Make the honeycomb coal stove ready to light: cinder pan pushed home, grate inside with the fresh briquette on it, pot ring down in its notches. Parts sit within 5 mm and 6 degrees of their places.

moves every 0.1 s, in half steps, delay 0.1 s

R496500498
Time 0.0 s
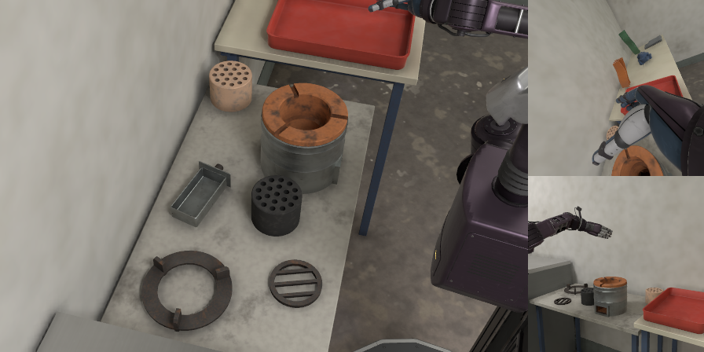C550 R563686530406530517522515596081t513490603i518589604m503589605r489590602l476588586e663687493

R495502496497500501500
R489508490491496505500
R478518481477490511500
R463532467458486518500
R449542454440482525500
R440548439421480531500e481508517
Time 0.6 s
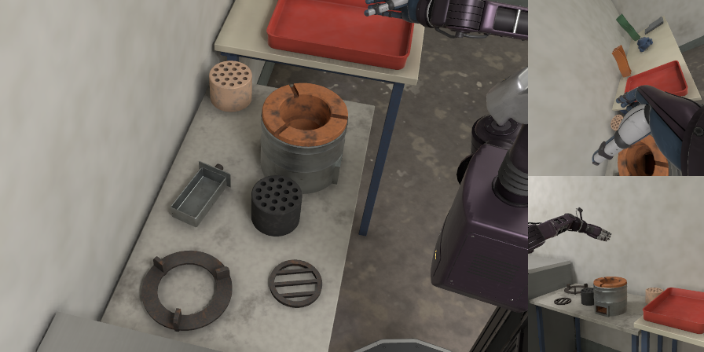C550 R560689527404526510517526595081t513490603i518589604m503590605r489590602l476588586e662689495

R436546425403480536500
R434540414385482537500
R434532409368486535500
R437522413352492532500
R442512422342500525500
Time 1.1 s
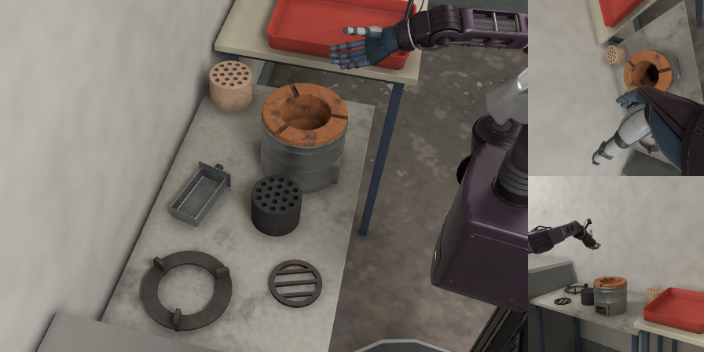C550 R543699507402487486483592535081t513490603i518589604m503590605r489590602l476588586e655693501

R444508436330506517500
R444508454326510509500
R447516473326516500500
R446528488328522490500
R450542499336528482500
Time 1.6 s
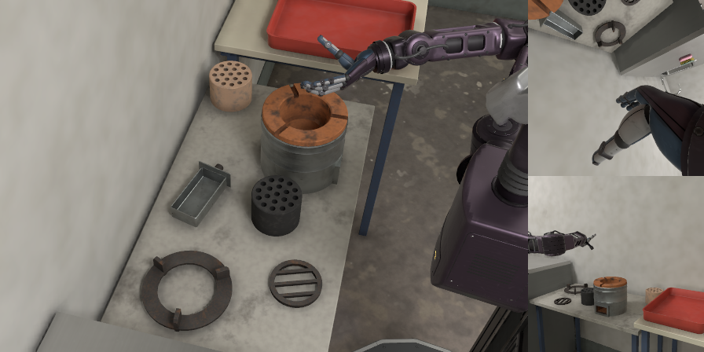C550 R531701495406475523467555423081t513490603i518589604m503590605r489590602l476588586e644698508

R455556506347530477500
R463570509356534472500
R472578509370538470500
R481584507388540470500
R491582505405538471500
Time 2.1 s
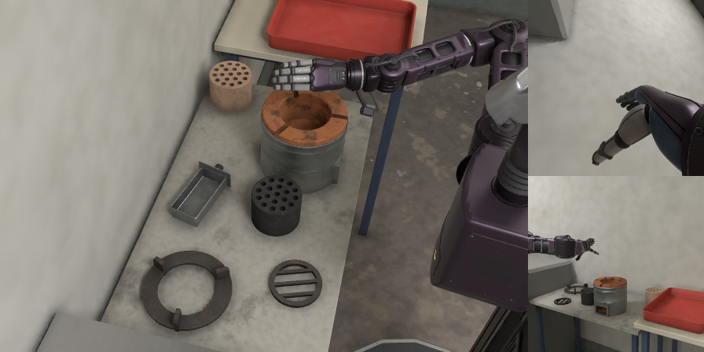C550 R520719497420548537440443445081t513490603i518589604m503590605r489590602l476588586e632702513

R497574501424534473500
R503560499442528477500
R504546497460522481500
R504528497476514489500
hold
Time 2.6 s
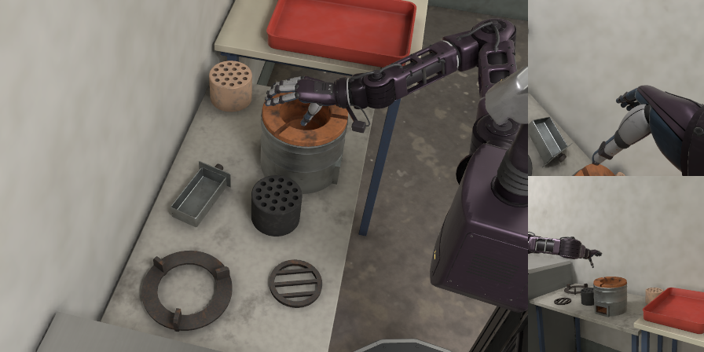C550 R520738497442580514420441504081t513490603i518589604m503590605r489590602l476588586e625703515

hold
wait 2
R499500497500500500500
R497498496
hold
hold
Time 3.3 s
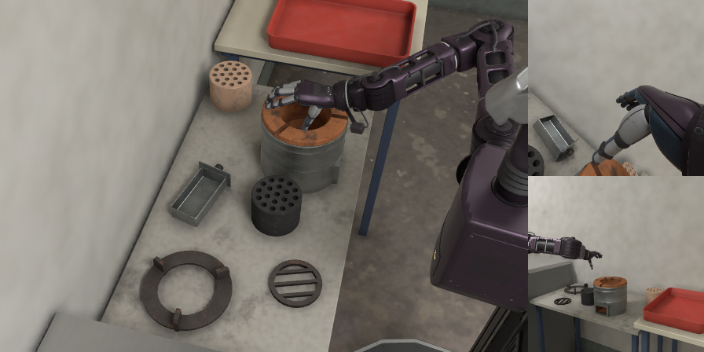C550 R520739497444582512419443509081t513490603i518589604m503590605r489590602l476588586e624704515

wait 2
Rr500496501
Ri501500500m501500500r500476499l501487505
Ri502500500r501449481l504461502
Rm502500500r502450459l506446482
Rr502469459l504459462
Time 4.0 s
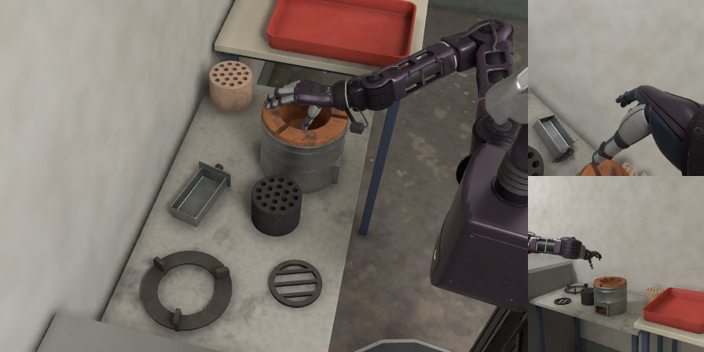C550 R520739497444582512419443509081t513490603i519589604m504590605r489551595l478562591e624704515

Rr502492473l503482463
Rr500499491
Rl501501495
R495504497499500497500r500500498l500500498
R477518498497504492500r500500498l500500499
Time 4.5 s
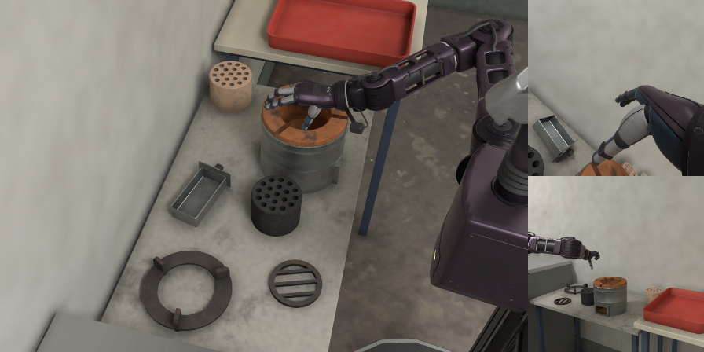C550 R520739497444582512419443509081t513489603i520589604m505590605r491533559l482532552e624704515

R456534499493508486500
R434552500491510481500r500500498
R422562501489512477500
R416566500488514474500
R416566500486514473500
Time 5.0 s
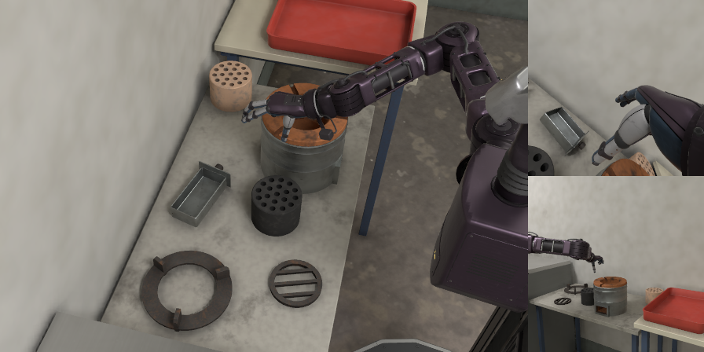C550 R508749498456589510413454518081t513489603i520589604m505590605r492533556l482532551e608707516

R415566502485514475500e395512479
R415566502484516477500e390508470
R417566503484516477500e396512462
R417568503484514477500e394516452
R421572503483514479500
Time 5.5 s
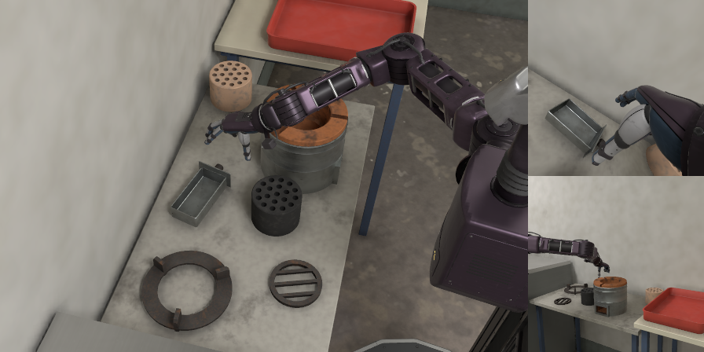C550 R485769498479598499409481536081t513489603i520589604m505590605r492533556l482532551e580710510

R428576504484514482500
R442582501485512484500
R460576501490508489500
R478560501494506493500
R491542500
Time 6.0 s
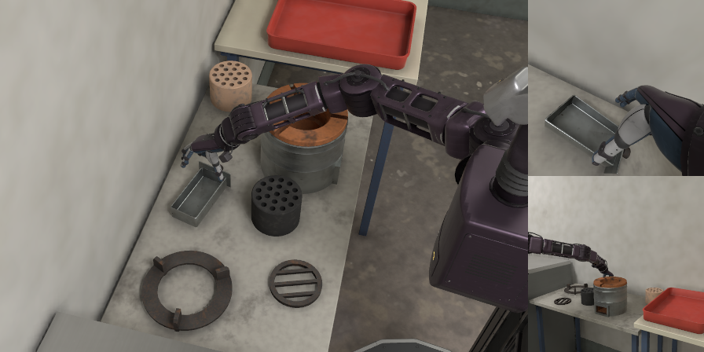C550 R471787499493599488411499545081t513489603i520589604m505590605r492533556l482532551e558719495

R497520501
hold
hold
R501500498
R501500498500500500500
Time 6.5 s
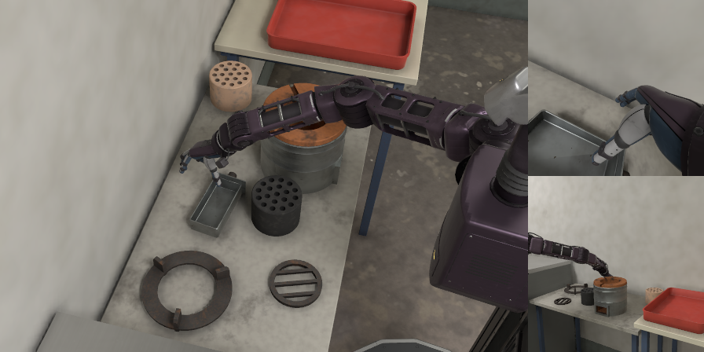C550 R470793499494599488411500546081t513489603i520589604m505590605r492533556l482532551e556723491

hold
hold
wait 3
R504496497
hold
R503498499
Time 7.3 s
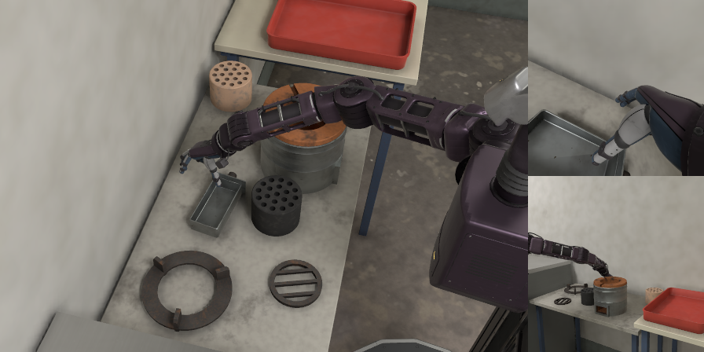C550 R470793499494599487411500546081t513489603i520589604m505590605r492533556l482532551e556723491

hold
hold
R502472496500498500500
R505444494500496500500
R518416486500494500500e526442543
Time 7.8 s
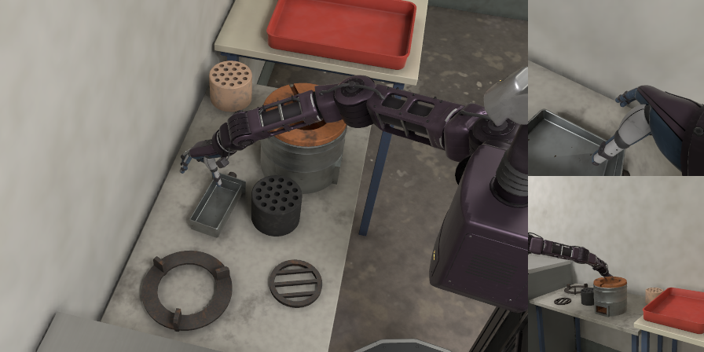C550 R470792499494599487411500546081t513489603i520589604m505590605r492533556l482532551e556722492

R533412476500492500500
R547440467500490500500
R551484462500490500500
R538542471
R520582485499496497500
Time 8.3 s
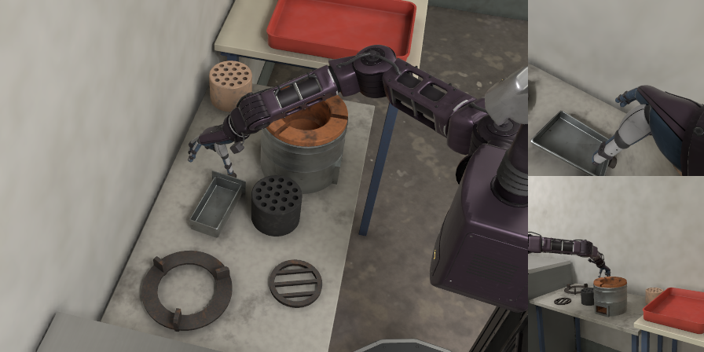C550 R478776493494599488408499540081t513489603i520589604m505590605r492533556l482532551e565712502

R506584492
R503562495500498500500
R502532496e495514491
R501510498
hold
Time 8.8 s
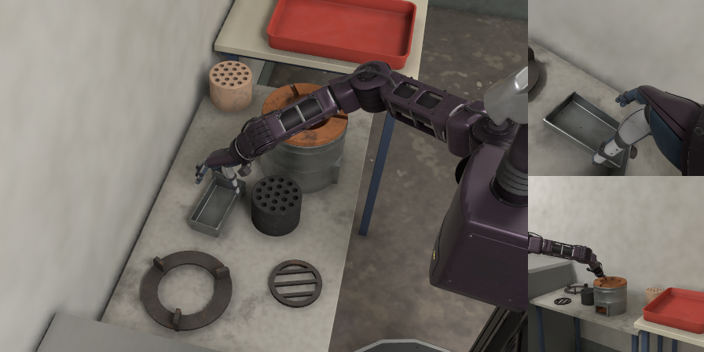C550 R481793491495599487407500538081t513489603i520589604m505590605r492533556l482532551e565720500

hold
R505514498500498500500
R509530500
R507542499
R503542499
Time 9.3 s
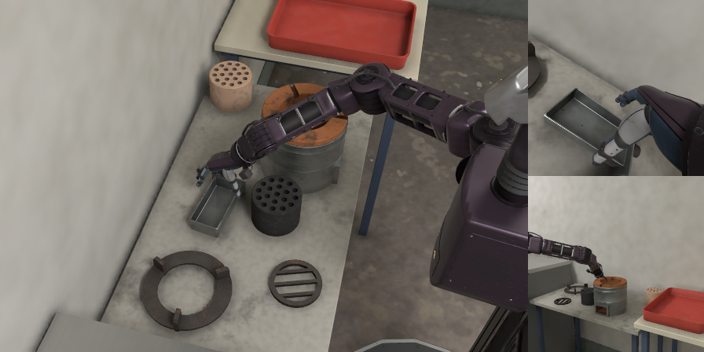C550 R481796492495599487407500537081t513489603i520589604m505590605r492533556l482532551e565722499

R502540496
R501532498
R501518498
hold
hold
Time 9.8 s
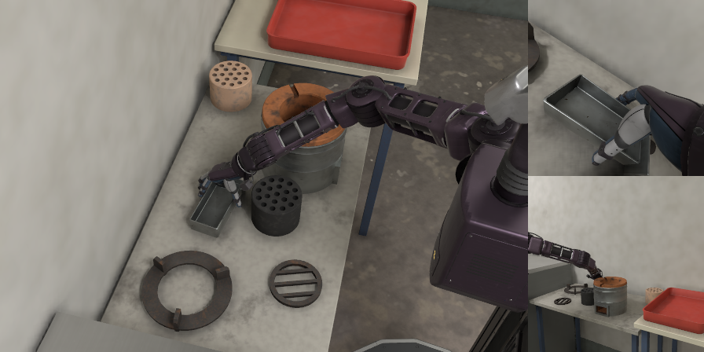C550 R482805492495599487407501537081t513489603i520589604m505590605r492533556l482532551e563728496

hold
Rt500505501i500492501m500495500
hold
Ri500495501m500495500
Rt500506500i500502500m500495500
Rt500506500m500495500
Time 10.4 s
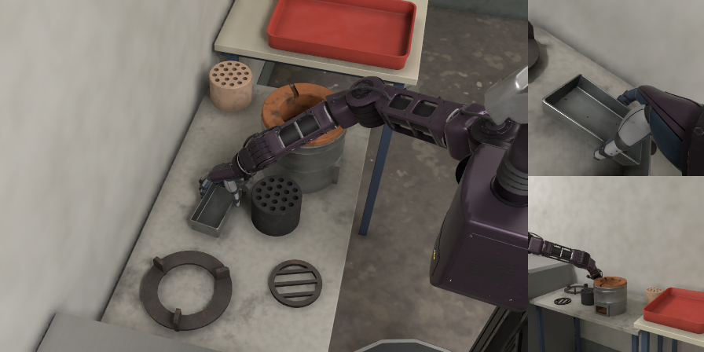C550 R481805492495599487407500537077t513494604i520583605m505584605r492533556l482532551e563728496

Rt500506500m500495500
Rt500502500i500499500m500499500
Rt500519501i500490502m500491500r500501498l500501499
Rt502538496i499480502m500482498r500500497l501500498
Rt503551489i499474501m499474496
Rr500500497l501500498
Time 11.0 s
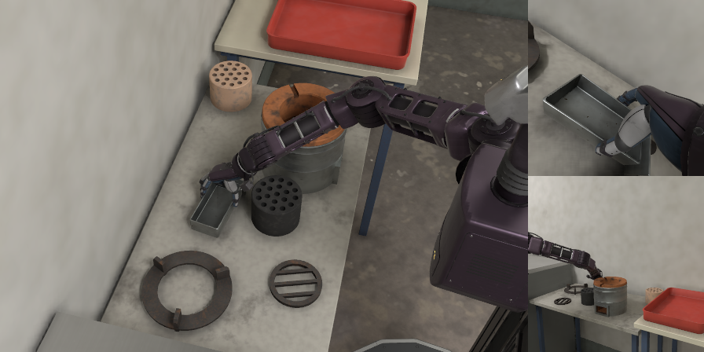C550 R482805492495599487407500537069t513500604i520582606m506581605r492534554l482533549e563728496

Rt503551488i499475500m499473496l501500498
Rr500500498
Rt504550487r500500498l500500498
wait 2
R501496498m500473495r500500498l500500498
R501488498e497486501
R501476498e497474501
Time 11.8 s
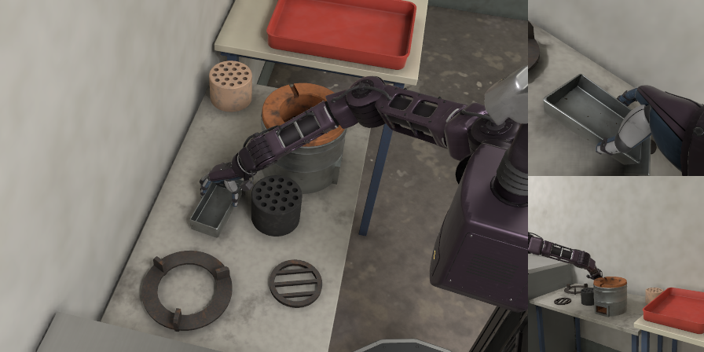C550 R482805492495599487407500537068t513501604i520581606m506581605r492533550l482533545e563728496

R500464496e498464499
R502454496i498475500r500501499l500501499e502458501
R501444498e503450504
R503442499e502448505
R501446498e503450504
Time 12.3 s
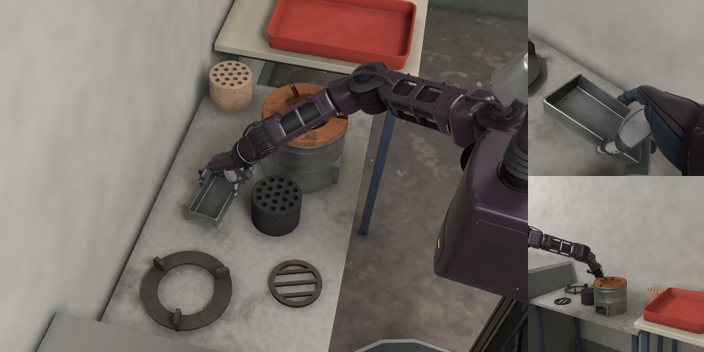C550 R481794492495599487407500537068t513501604i520581606m506581605r492534548l482534543e563718496

R501450498r500501499l500501499e501454503
R501454498e500458500
R502456496e500458500
R502456496e500458500
R501456498r499501500e500458500
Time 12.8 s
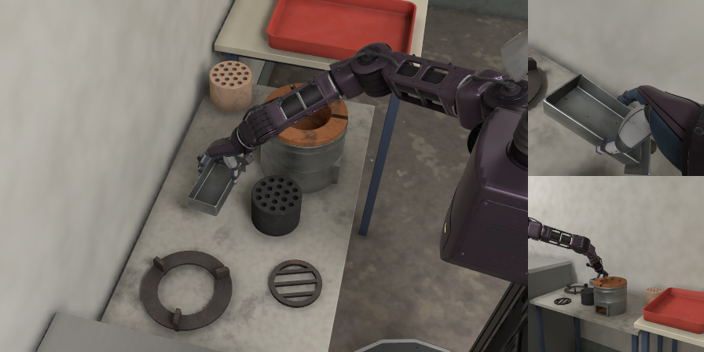C550 R481783492495599487407500537068t513501604i520581606m506581605r492535547l482535543e563707497

R501454498e500458500
R501454498e500456500
R502454496e500456500
R501454498e500456500
R502456496e500458500
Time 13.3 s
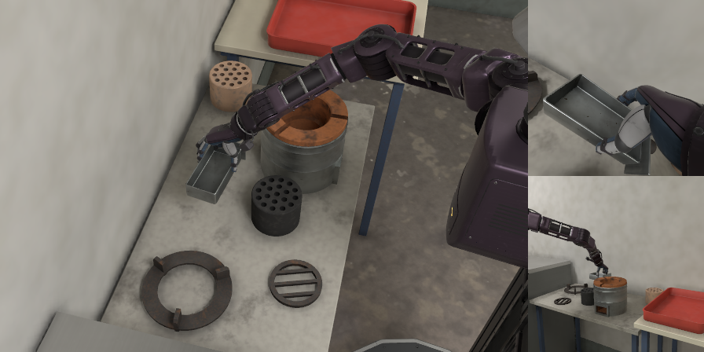C550 R481773492495599487407500537068t513501604i520581606m506581605r491536547l482535543e563696496

R501454498e500456500
R502454496e500456500
R502454496e500456500
R502452496e502454501
R501454498e500454500
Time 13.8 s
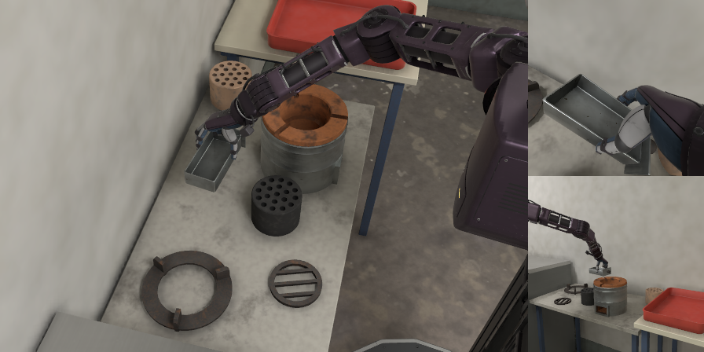C550 R481761492495599487407500537068t513501604i520581606m506581605r491536547l482535543e563685496

R501458498e499458497
R501470498e498468495
R502482496e499482497
Re500494500
hold
